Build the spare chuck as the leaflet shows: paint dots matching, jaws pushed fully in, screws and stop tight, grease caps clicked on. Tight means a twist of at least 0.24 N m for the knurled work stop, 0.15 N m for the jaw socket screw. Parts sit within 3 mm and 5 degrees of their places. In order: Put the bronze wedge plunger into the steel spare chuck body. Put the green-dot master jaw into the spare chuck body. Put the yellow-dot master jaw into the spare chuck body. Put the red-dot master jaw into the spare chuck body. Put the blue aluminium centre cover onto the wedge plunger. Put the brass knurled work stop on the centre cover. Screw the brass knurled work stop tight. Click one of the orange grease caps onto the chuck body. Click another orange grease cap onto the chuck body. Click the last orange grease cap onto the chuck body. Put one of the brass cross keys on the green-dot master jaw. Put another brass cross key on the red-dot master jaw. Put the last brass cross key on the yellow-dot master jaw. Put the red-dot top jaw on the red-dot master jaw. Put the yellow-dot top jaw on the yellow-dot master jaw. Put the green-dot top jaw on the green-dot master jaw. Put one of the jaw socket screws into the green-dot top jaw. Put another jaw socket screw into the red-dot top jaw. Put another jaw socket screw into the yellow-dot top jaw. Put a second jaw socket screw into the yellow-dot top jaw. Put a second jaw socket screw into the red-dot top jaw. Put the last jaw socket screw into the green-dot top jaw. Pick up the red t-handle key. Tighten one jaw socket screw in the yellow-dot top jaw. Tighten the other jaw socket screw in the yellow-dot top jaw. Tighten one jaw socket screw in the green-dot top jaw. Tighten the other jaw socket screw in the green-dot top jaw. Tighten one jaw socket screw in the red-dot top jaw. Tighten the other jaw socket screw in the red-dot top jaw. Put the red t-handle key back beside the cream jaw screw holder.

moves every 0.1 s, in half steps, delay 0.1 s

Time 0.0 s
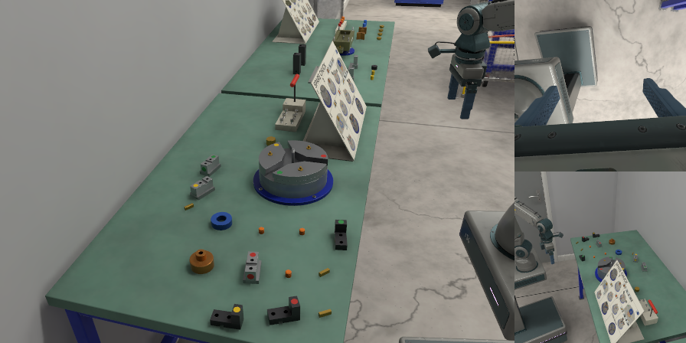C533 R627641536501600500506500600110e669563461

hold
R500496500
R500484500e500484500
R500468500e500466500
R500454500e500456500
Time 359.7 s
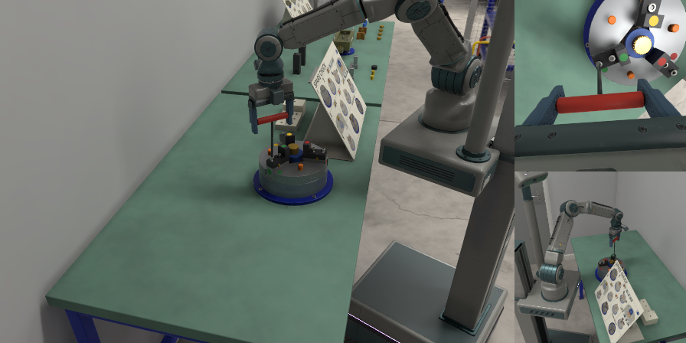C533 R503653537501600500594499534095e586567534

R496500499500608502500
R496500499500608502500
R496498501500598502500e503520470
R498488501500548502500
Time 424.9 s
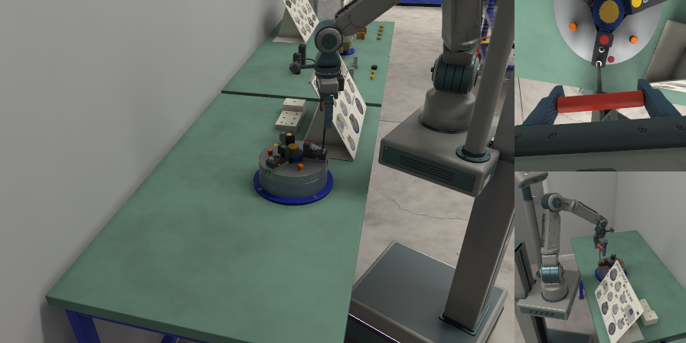C533 R541652547502600500519499598095e615547544

R501500496500608500500e508516459
R500500498500606500500
R499500498500606500500e510522451
R499500498502608500500
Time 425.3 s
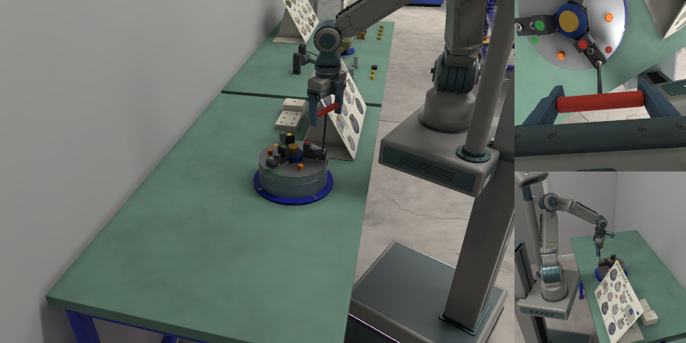C533 R541652546502600499584499554095e617551535

R499500498502608500500
R498498500501608502500
R498500500501608502500e504518468
R496500499502608500500e500508485
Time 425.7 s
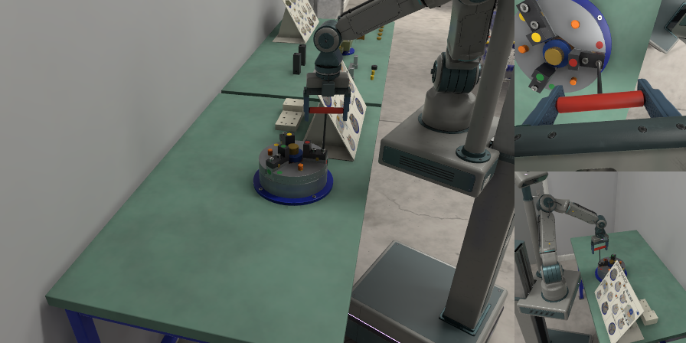C533 R541652546500600499597500475095e618557525

R496498501500598500500e498500500
R500490502500548500500
R501480502500488500500
R503484503500436500500
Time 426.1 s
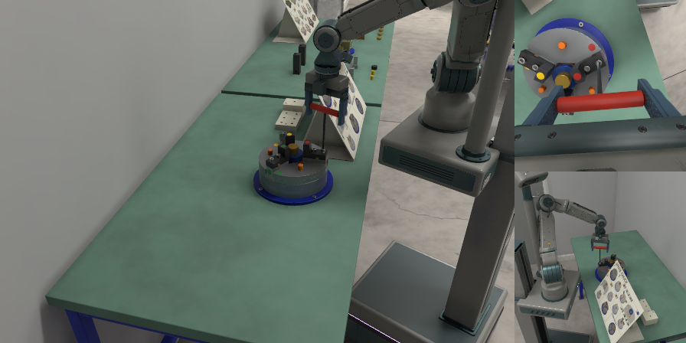C533 R541650546500600500582500442095e619555527

R504494501500404500500
R502500500500392500500
R504500501500390500500
R503498503498390500500
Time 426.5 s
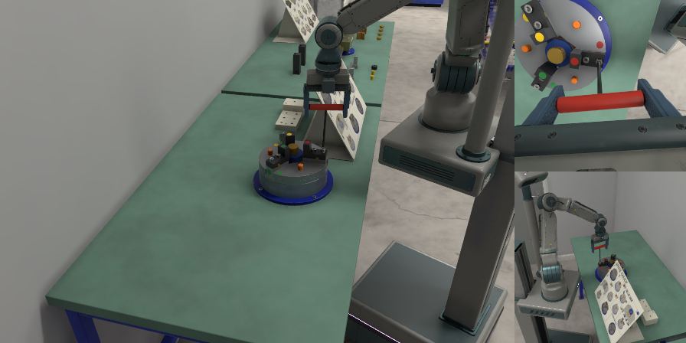C533 R541650546500600499600500505095e618550536

R503498505498390500500e493484544
R501498504500390500500
R501500502502390500500
R501498502500390500500
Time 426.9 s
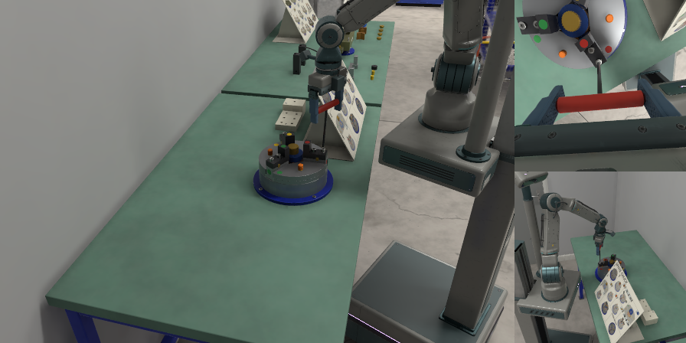C533 R541650547501600499563500578095e616546547

R501498504500390500500
R499500504500390500500e493496519
R497500503500390500500
R497500503500390500500
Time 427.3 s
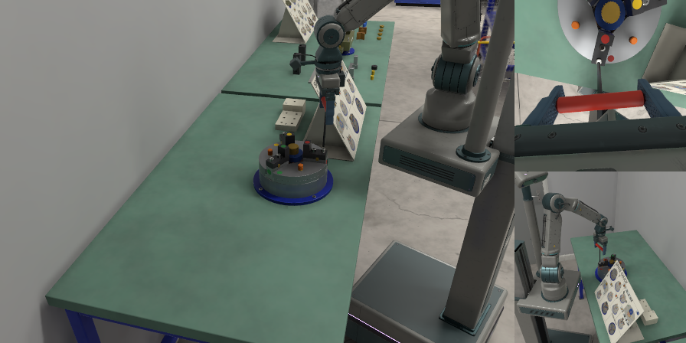C533 R541650547502600501474500597095e615544554

R497498503500390500500
R496498501500390500500
R496498499500390500500e498500510
R496500499502390500500
